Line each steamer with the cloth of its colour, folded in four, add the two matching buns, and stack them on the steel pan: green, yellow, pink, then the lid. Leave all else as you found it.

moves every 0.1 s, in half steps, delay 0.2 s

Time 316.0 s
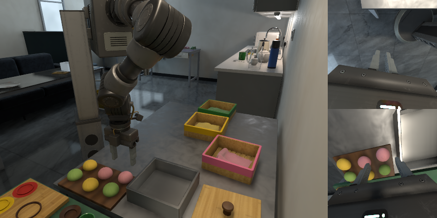C522 R461613403500600500590500456069e498502370 L463584619499600500436499423016e436492668

R503530497
R502542496e505532509
R500550497
R502550499
R500550500
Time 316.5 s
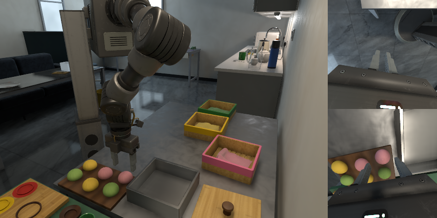C522 R462622403500600500590500456066e498508372 L463584619500600500436499423016e436492668

R500546500
R500536500
R500522500
R500510500
hold
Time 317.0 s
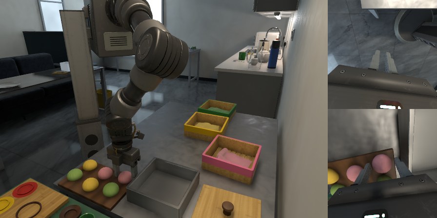C522 R462632403500600500590500456066e497516374 L463584619500600500436499423016e436492668

hold
R500498500500500500497
hold
R500500500
hold
R498500501500500500497
hold
